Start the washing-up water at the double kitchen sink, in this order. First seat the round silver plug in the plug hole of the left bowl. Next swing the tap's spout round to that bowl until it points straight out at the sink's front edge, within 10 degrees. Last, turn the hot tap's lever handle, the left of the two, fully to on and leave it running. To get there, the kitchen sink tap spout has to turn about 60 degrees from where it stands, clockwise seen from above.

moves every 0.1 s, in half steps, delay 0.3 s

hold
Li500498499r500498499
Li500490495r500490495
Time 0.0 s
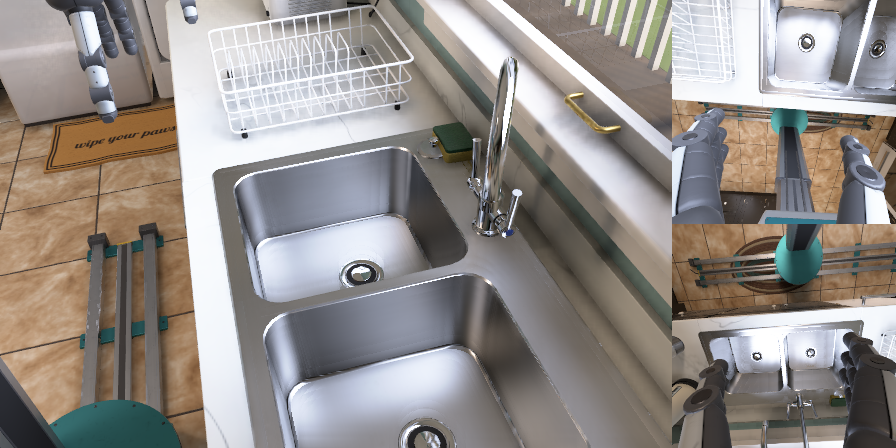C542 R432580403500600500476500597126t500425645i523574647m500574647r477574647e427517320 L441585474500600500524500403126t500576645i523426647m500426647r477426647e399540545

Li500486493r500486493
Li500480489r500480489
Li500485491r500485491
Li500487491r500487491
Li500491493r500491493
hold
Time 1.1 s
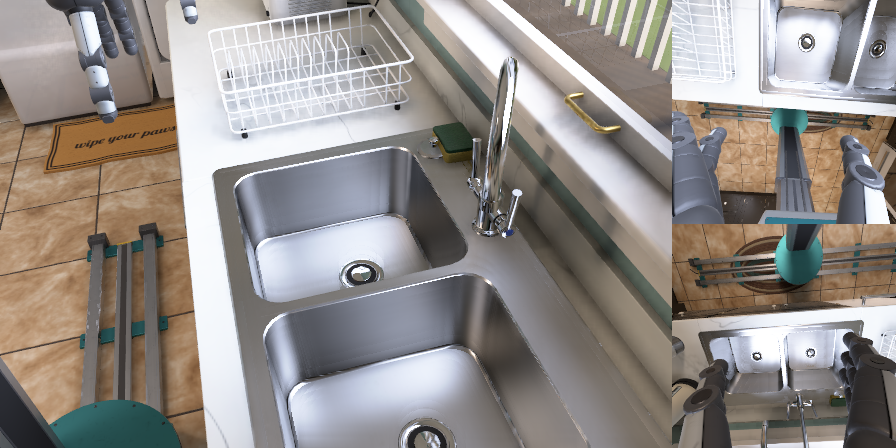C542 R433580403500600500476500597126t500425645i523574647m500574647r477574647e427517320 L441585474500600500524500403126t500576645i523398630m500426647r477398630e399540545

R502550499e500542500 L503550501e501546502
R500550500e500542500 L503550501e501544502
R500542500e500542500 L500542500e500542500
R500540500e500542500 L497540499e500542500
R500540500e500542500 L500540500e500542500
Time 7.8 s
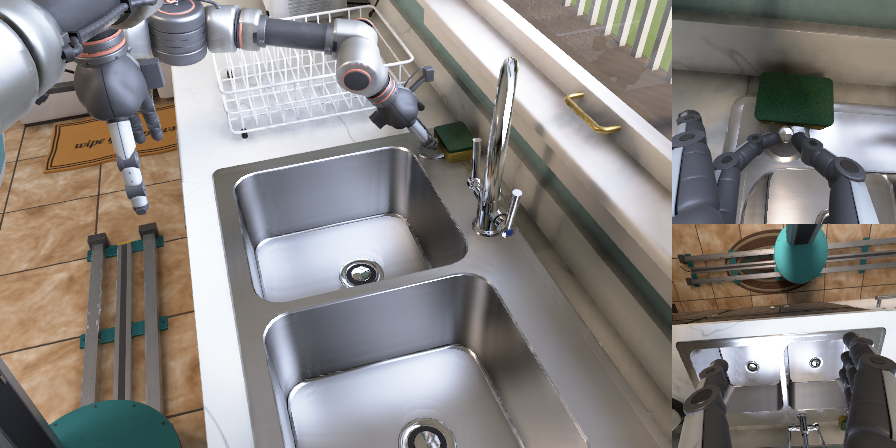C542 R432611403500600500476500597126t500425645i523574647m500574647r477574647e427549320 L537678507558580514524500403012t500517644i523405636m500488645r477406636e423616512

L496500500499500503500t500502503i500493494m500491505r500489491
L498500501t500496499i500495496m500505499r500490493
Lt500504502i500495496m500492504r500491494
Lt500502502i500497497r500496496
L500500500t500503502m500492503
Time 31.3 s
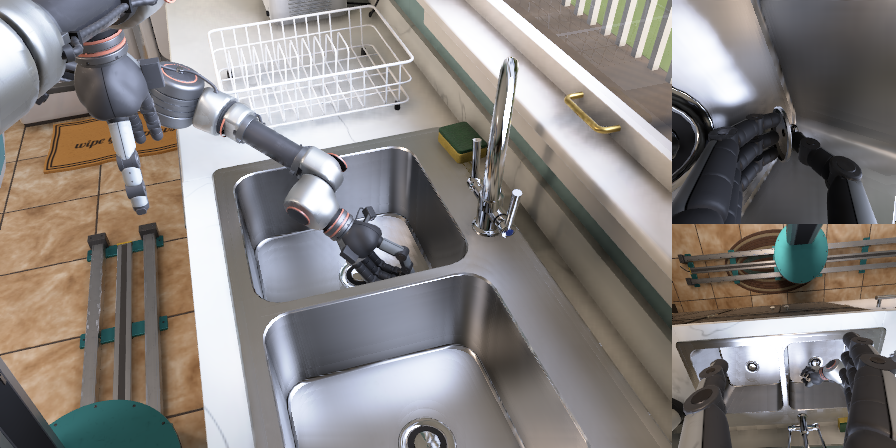C542 R433611403500600500476500597126t500425645i523574647m500574647r477574647e427549320 L521717450574561472557421478013t500516645i523486646m500486646r477486646e415646507

hold
Lm500499500
hold
L497500502
L495500503
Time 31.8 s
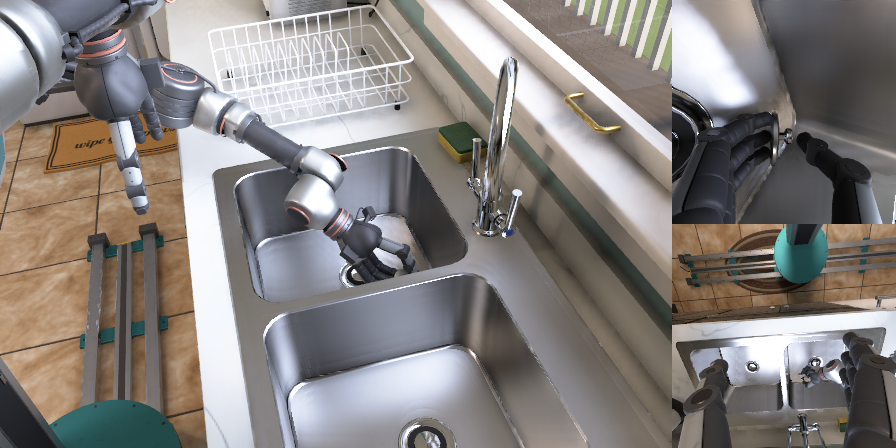C542 R433611403500600500476500597126t500425645i523574647m500574647r477574647e427549320 L521717450574561472557421478029t500524645i523478646m500477647r477477647e415646507

L495502503
L493502504501500502500
L487502505502500503500
L481500506503500510500
L477502508506500515500
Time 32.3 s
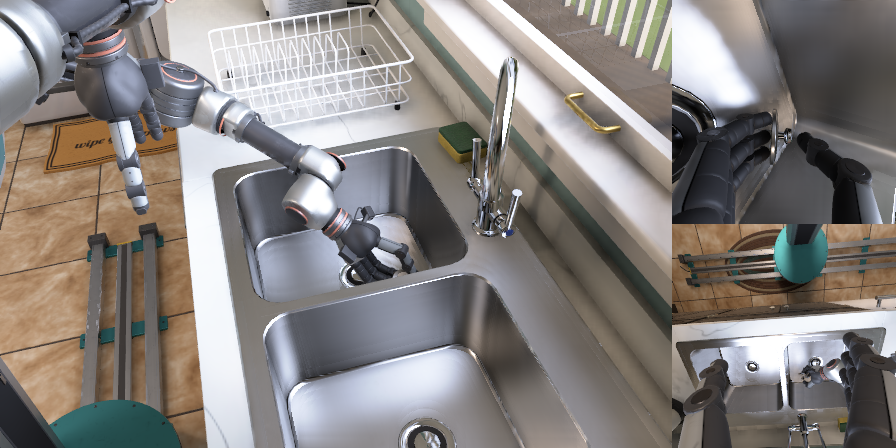C542 R433611403500600500476500597126t500425645i523574647m500574647r477574647e427549320 L520717450574561472557421478030t500524645i523477646m500477647r477477647e414646509

L474502510507502517500
L472502511505502518500
L472500511506500519500
L472502511508500518500
L477502508506500515500
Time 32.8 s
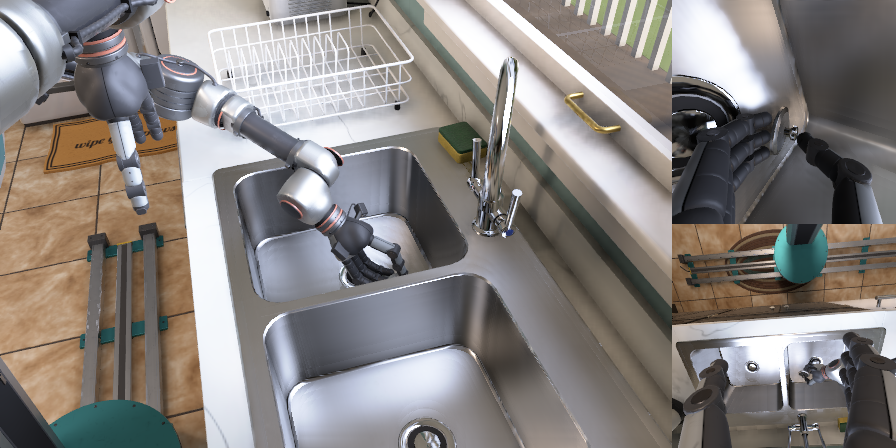C542 R433611403500600500476500597126t500425645i523574647m500574647r477574647e427549320 L513718453567570474565429474030t500524645i523477646m500477647r477477647e414644514

L485502506503500510500
L490500503501500506500
hold
hold
hold
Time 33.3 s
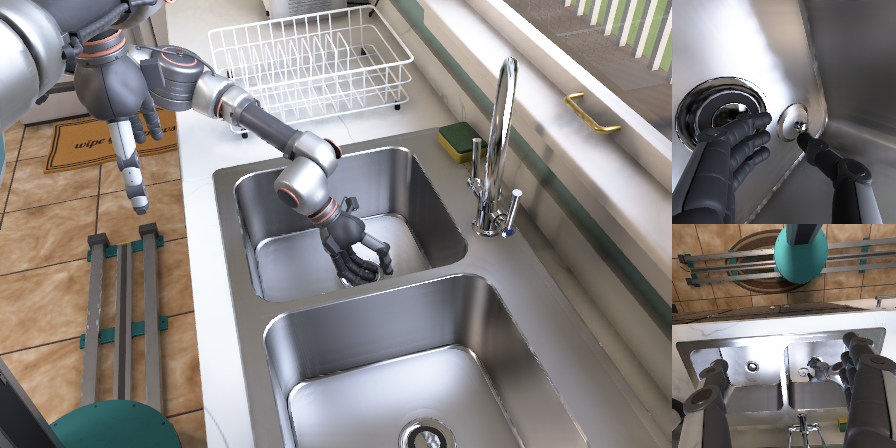C542 R433611403500600500476500597126t500425645i523574647m500574647r477574647e427549320 L507719455557579478574439471030t500524645i523477646m500477647r477477647e414641517

L502494499506506499500t500506500i500494500m500495500r500495500
L503486501511512499500t500512500i500489500m500489500r500489500
L503476501515518498500t500515500i500486500m500486500r500486500
L503468501519522496500t500511500
L503464498520524495500
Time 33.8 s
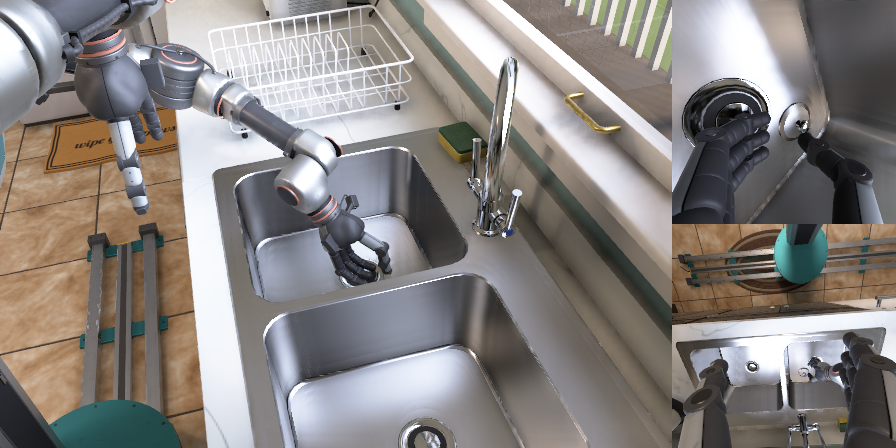C542 R433611403500600500476500597126t500425645i523574647m500574647r477574647e427549320 L507717455556580479573440466039t500529645i523472647m500472647r477472647e415640516

L503468498521522497500
L503474501517518497500
L502480499512514498500
L500490500
hold
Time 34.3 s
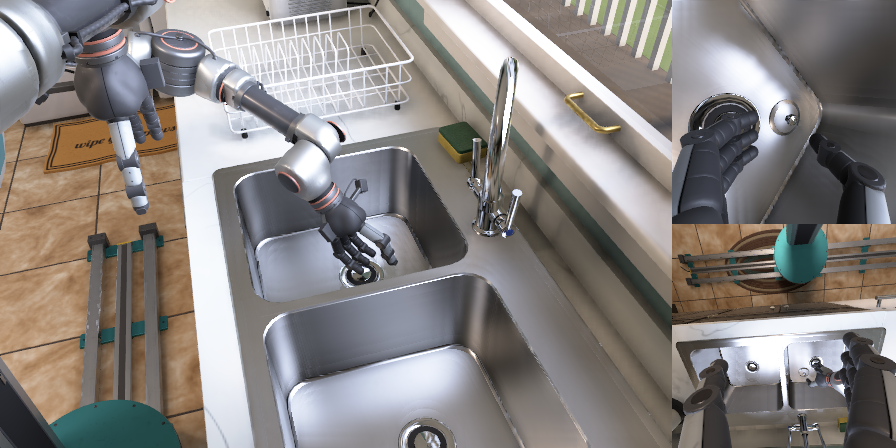C542 R433611403500600500476500597126t500425645i523574647m500574647r477574647e427549320 L508709455555582482561447442059t500539645i523463646m500462647r477462647e417633517

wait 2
Lt500502501i500496501m500498501r500496501
Lt500511503i500483501m500489502r500485501
Lt500521503i500463499m500477502r500459496
Lt500530500i500445485m500470500r500448488
Lt500527497i500459486m500475497r500459486
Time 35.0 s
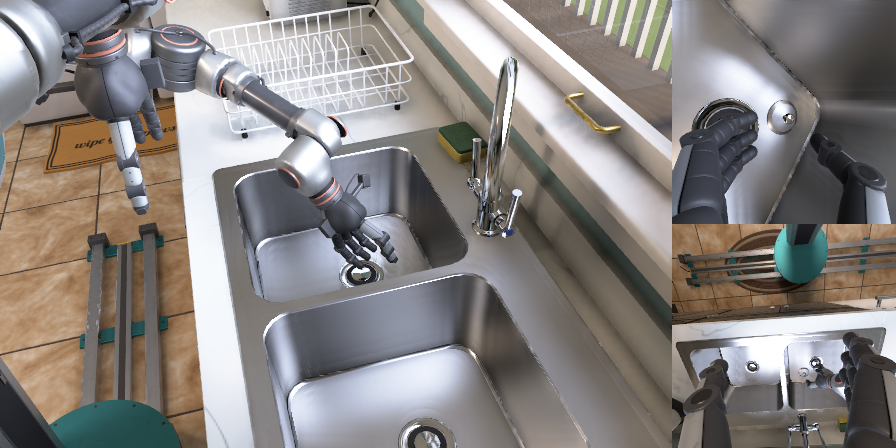C542 R433611403500600500476500597126t500425645i523574647m500574647r477574647e427549320 L508707455554582483559448439066t500542646i523457648m500459648r477457648e418632517

Li500476487m500486497r500479489
Li500487491r500488491
Lt500504499r500491493
Lr500494495
L500500500502502499500t500494500m500506500
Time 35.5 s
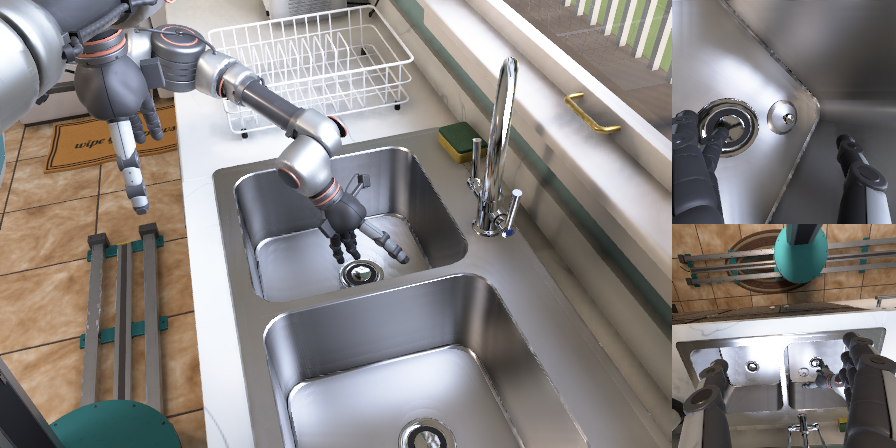C542 R433611403500600500476500597126t500425645i523574647m500574647r477574647e427549320 L508707455554582483559448439126t500574645i523402633m500427647r477403634e418632517

L502500499503504501500t500488500m500512500
L503502498504506500500t500489500m500512500
L503504498506508499500t500491499m500511499
L503504498510510497500t500493500m500511500
L505504497512512498500t500494500m500512500
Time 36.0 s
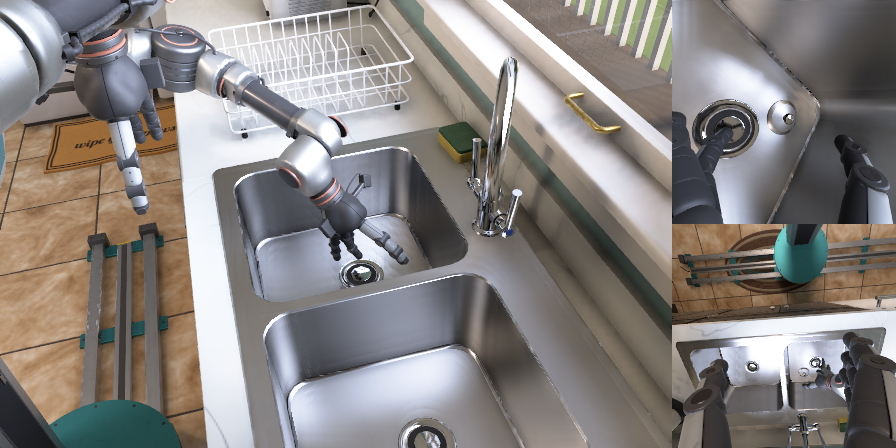C542 R433611403500600500476500597126t500425645i523574647m500574647r477574647e427549320 L508707455554583483558449437113t500567646i523398629m500436647r477398629e418632517

L504504495512514498500t500494499m500513500
L506504494512514498500t500493499m500512500
L507506496512514498500t500492499m500512500
L505506497512514498500t500491500m500512500
L504506495512514498500t500491500m500512500
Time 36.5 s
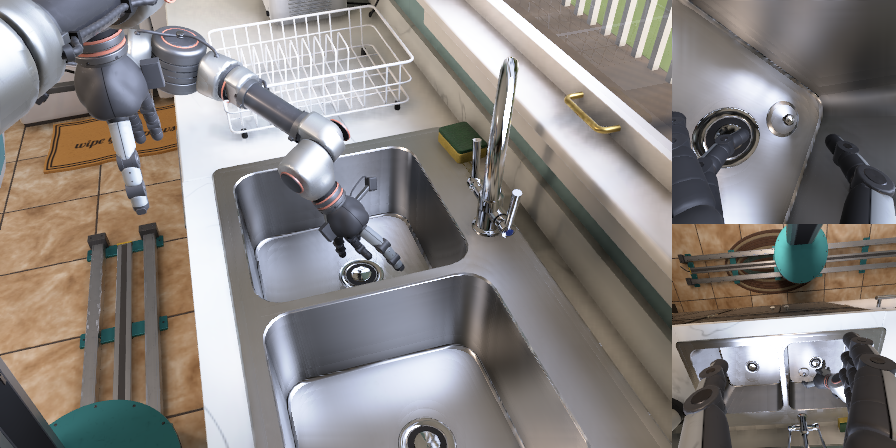C542 R433611403500600500476500597126t500425645i523574647m500574647r477574647e427549320 L510709454554583485548456424083t500556645i523398629m500456647r477398629e419631513

L504504495512514498500t500490500m500505500
L504504495512514498500t500490500m500505500
L505506497512514498500t500491500m500504500
L506506494512514498500t500489500
L506506494512514498500t500492500m500501500
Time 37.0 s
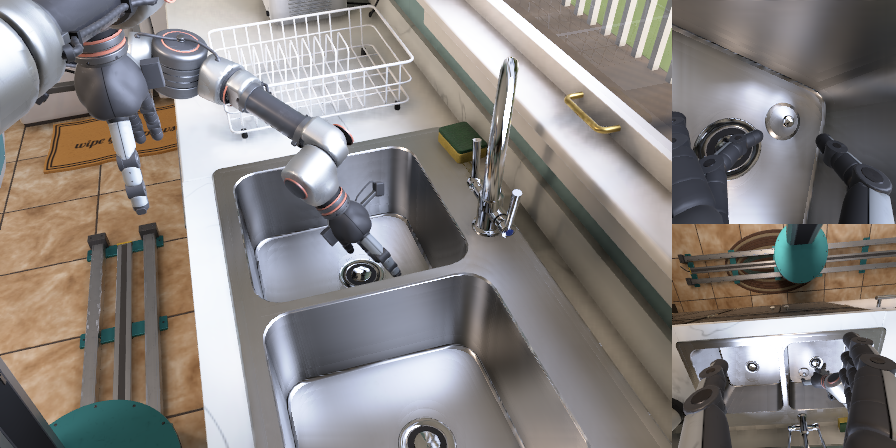C542 R433611403500600500476500597126t500425645i523574647m500574647r477574647e427549320 L511710453554583488536464414057t500544645i523398629m500469647r477398629e420631509

L505504497512514498500t500496500i500501501m500507499r500501501
L504504495512516498500i500499500m500501500r500499500
L504506495512516498500t500498500
L504506495513514499500t500493499i500502501m500507498r500502502
L504504495512512498500t500498500i500501500m500498500r500501500
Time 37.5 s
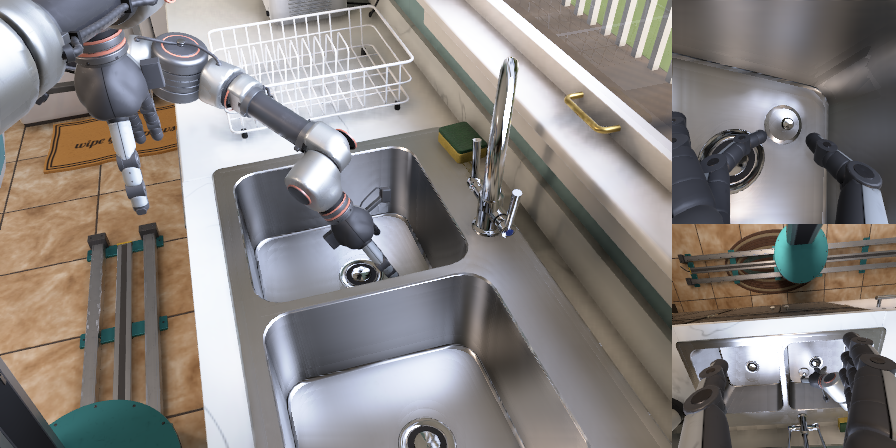C542 R433611403500600500476500597126t500425645i523574647m500574647r477574647e427549320 L513712452554583490522475406042t500535645i523397629m500475646r477397629e421631505

L506504494512514498500t500498500m500501500
L505506497512514498500t500499500i500498498m500495501r500498498
L505506497512514498500i500498498r500498498
L505506497512514498500
L504506495512514498500t500499500i500498498
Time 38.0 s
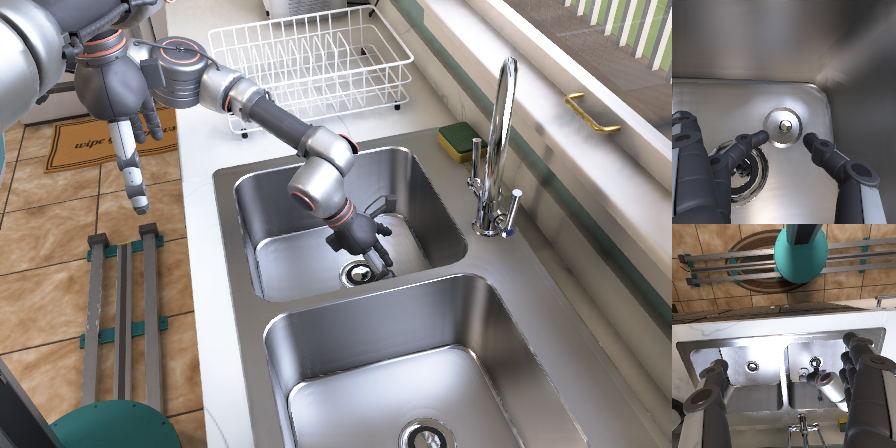C542 R433611403500600500476500597126t500425645i523574647m500574647r477574647e427549320 L514713450555583493509486401039t500531645i523402633m500475646r477401632e422632501

L504504495512514498500
L504504495511512499500r500497498
L503504496508508498500
L503502498506506499500r500496496
hold
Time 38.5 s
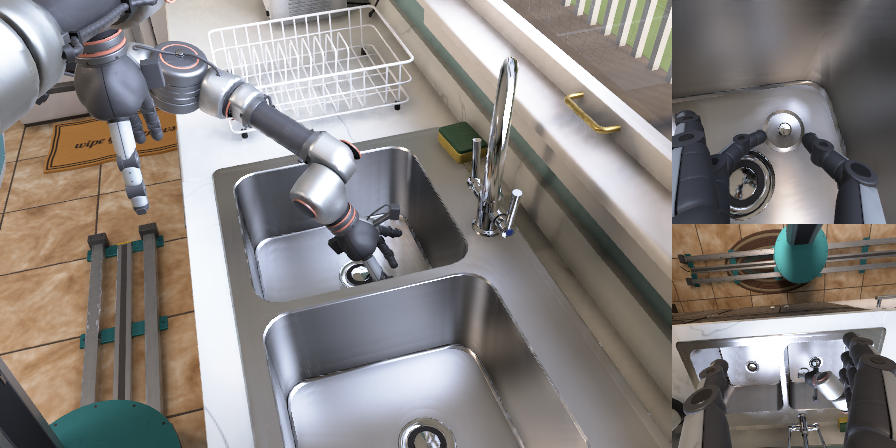C542 R433611403500600500476500597126t500425645i523574647m500574647r477574647e427549320 L515715449555583495495497400040t500530645i523404635m500472646r477401633e422632497

Lr500498498
hold
hold
L503504501t500495500i500493494m500505500
L504510500
L509518500t500495500m500505500
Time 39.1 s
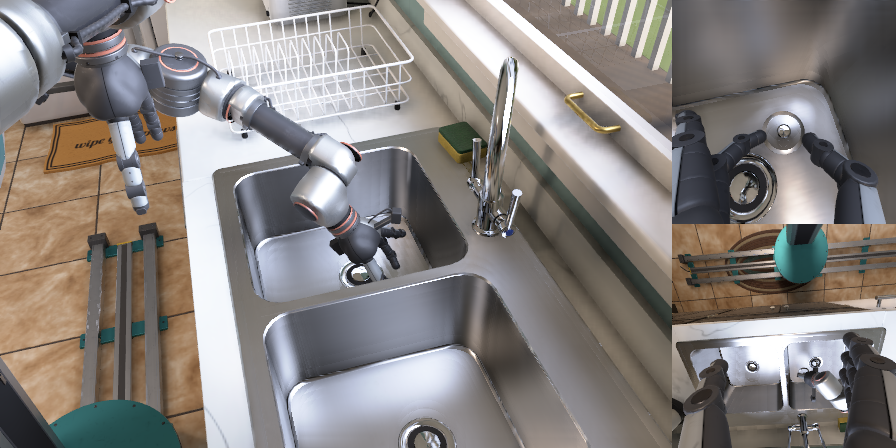C542 R433611403500600500476500597126t500425645i523574647m500574647r477574647e427549320 L516715449556583496493500400040t500530645i523405635m500472646r477398629e422632496

L511522499t500498500
L509522500t500494499i500499499m500509498r500503503
L507518501t500498500i500498498m500503500r500500501
L503514498t500494499i500499499m500508498r500503502
L501508502t500501501i500496496m500496501r500499499
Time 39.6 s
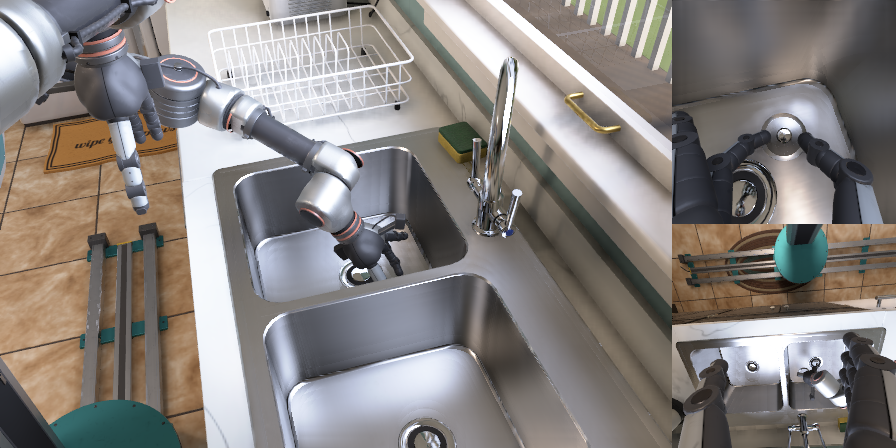C542 R433611403500600500476500597126t500425645i523574647m500574647r477574647e427549320 L518719449555583496493500400030t500525645i523400632m500478646r477398629e421635492

Lr500497498
Lr500496496
hold
Lt500494500i500497497m500506500r500499499
Lt500494500m500511500
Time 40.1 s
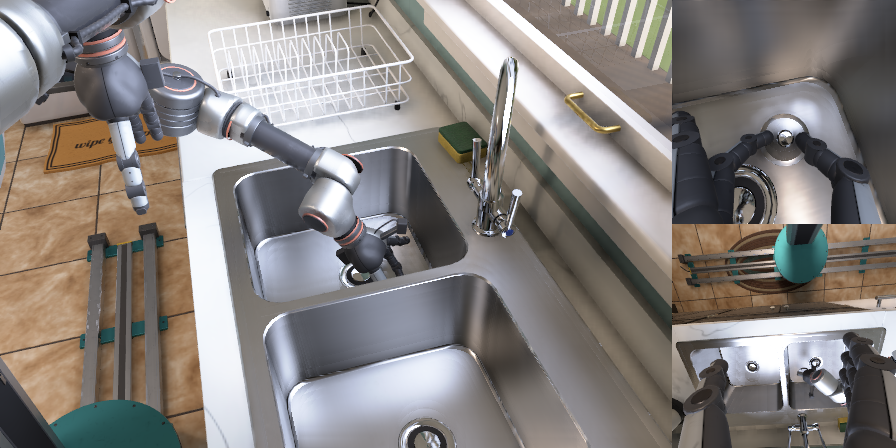C542 R433611403500600500476500597126t500425645i523574647m500574647r477574647e427549320 L518721449556583496493500400026t500523645i523401632m500479646r477399630e420638488

Lt500494500m500507500
Lm500502500
Lt500494498i500497497m500507497r500501501
Lt500490496i500500499m500514494r500506505
Lt500487494i500503502m500520491
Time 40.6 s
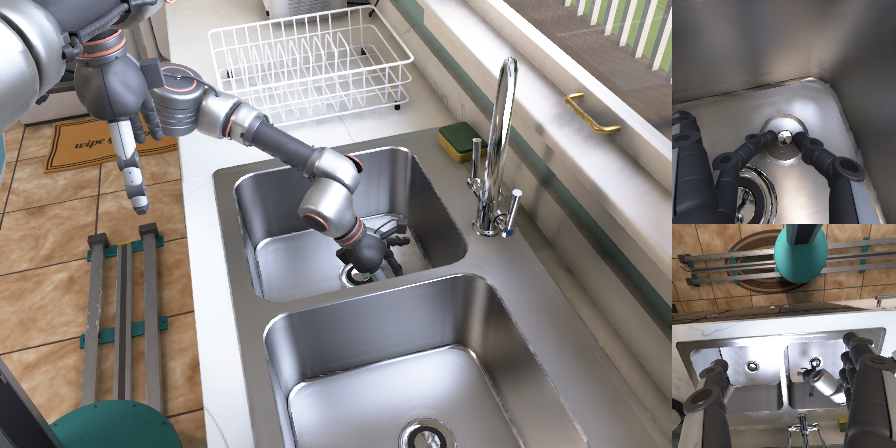C542 R433611403500600500476500597126t500425645i523574647m500574647r477574647e427549320 L518721449556583496493500400018t500519646i523401633m500484647r477397629e420638488

Li500505503r500506505
Lt500487495i500504503m500520491r500506505
Li500502501r500507505
Lr500507505
Li500499499r500507504
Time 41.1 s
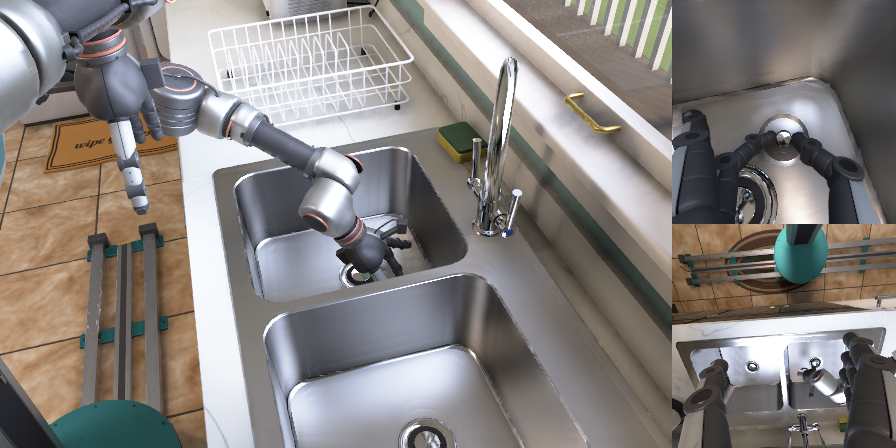C542 R433611403500600500476500597126t500425645i523574647m500574647r477574647e427549320 L518721449556583496493500400015t500517645i523411640m500485646r477404635e420638488

Lr500507504
L500498500r500507504
L497494502r500507504
L491488508
L481482515
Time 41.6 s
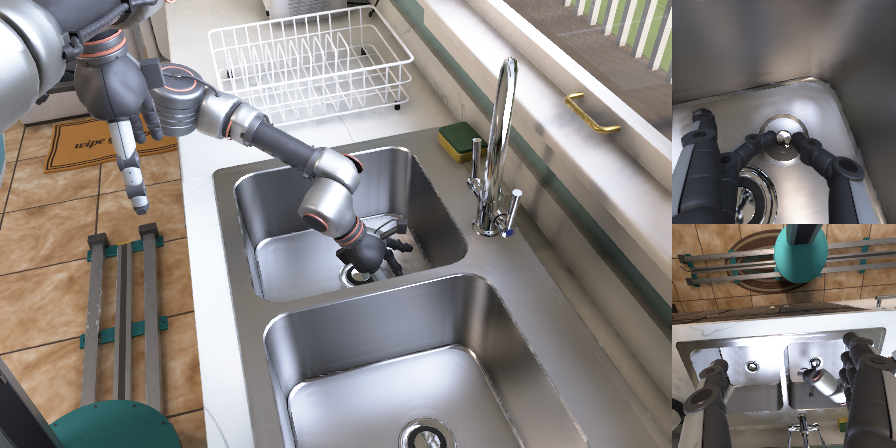C542 R433611403500600500476500597126t500425645i523574647m500574647r477574647e427549320 L518721449556583496493500400015t500517645i523415643m500485646r477415642e420638488

L467486523
L453492531
L445498538
L444500539
L450506533e492480555
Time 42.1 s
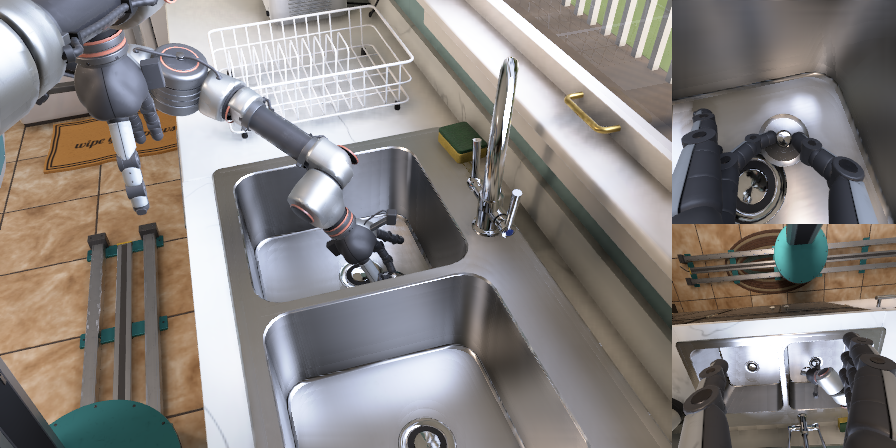C542 R433611403500600500476500597126t500425645i523574647m500574647r477574647e427549320 L511718454556583496493500400015t500517645i523415643m500485646r477420644e421632503

L464508525
L477514515
L491516508
L498516501
L502512499
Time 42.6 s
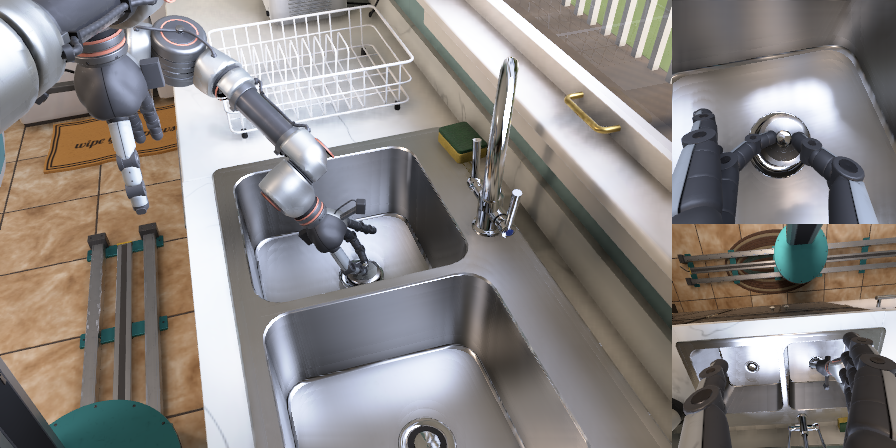C542 R432611403500600500476500597126t500425645i523574647m500574647r477574647e427549320 L500720462556583496493500400015t500517645i523415643m500485646r477420644e419628517

L500508500
hold
hold
L500504500t500491497i500497498m500515494r500501500
L500502500t500497499i500499499m500505498
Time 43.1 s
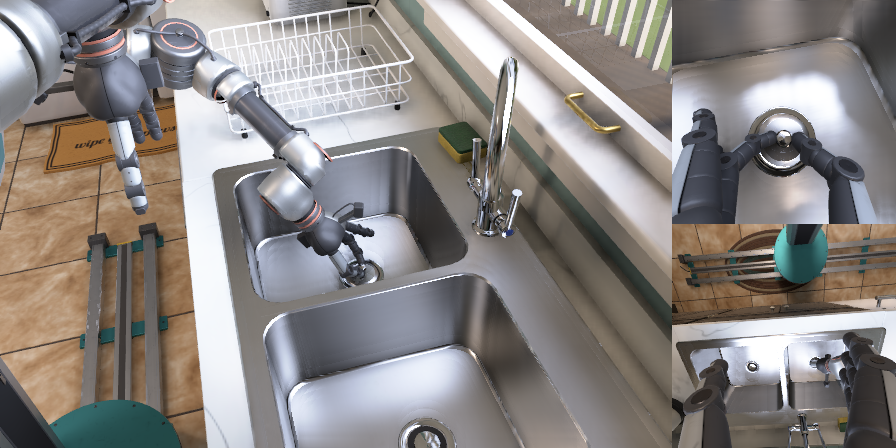C542 R432611403500600500476500597126t500425645i523574647m500574647r477574647e427548320 L500722462556583496493500400015t500517645i523415643m500485646r477421645e419629516

Lt500501500i500499500m500499500r500499500
L502500499r500499500
L500494500t500501500
L500484500t500501500m500499500
L500472500t500505500i500497498m500495500r500496498
L500466500t500510500i500490493m500490500r500488493
L500478500t500508500i500487491m500492500r500484490
Li500488491m500496500r500486490
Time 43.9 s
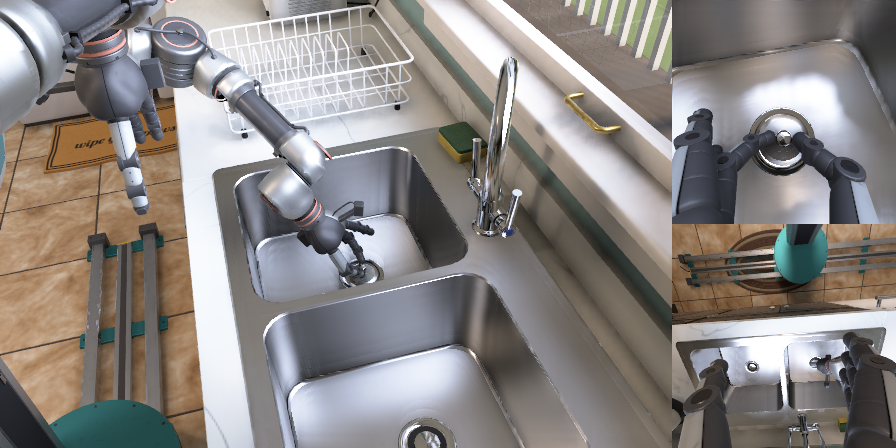C542 R433611403500600500476500597126t500425645i523574647m500574647r477574647e427549320 L499719462556583496493500400019t500519645i523415642m500482647r477420645e419627517

Li500492493r500490492
Li500495495r500496497
R502500499t500502500i500498500m500498500r500498500 L502498499499500498500t500497500i500496497m500503500r500494494
R511500499501498497500t500508500i500492500m500492500r500492500 L504488503t500495500m500505500
R527502499503498494500t500512500i500488500m500488500r500488500 L506474506500500496500t500495500m500505500
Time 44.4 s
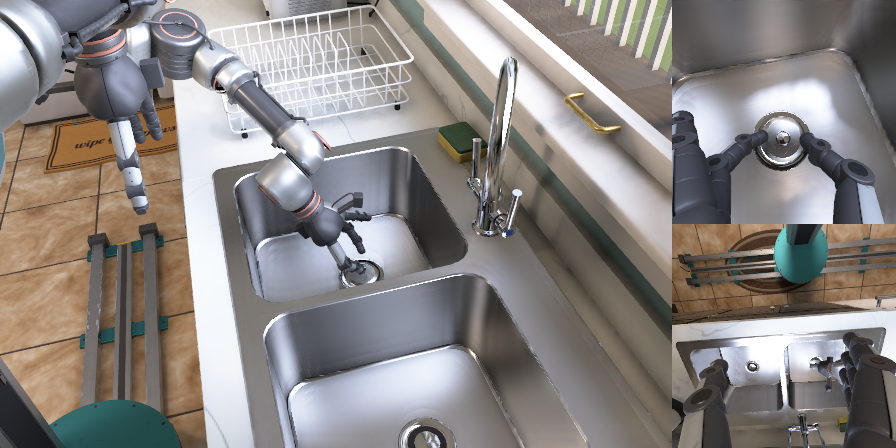C542 R433611403500600500476500597126t500425645i523574647m500574647r477574647e427549320 L499716462556583496493500400036t500527645i523401632m500474647r477404635e419626518

R549504498505496488500t500511500i500489500m500489500r500489500 L509452508500498491500t500495500m500505500
R570504495507494484500t500508499i500490499m500490499r500490499e505518484 L514430513499496489500t500495500m500505500
R587506492509492479500t500507499i500489499m500489499r500489499e506526478 L519414514499496487500t500495500m500505500r500499500
R598506491510490476500t500506500i500489500m500489500r500489500e505526476 L521404518498496485500t500495500m500505500
R603506491511490475500t500506500i500488500m500488500r500488500e504524479 L521400518498498485500t500495500m500505500
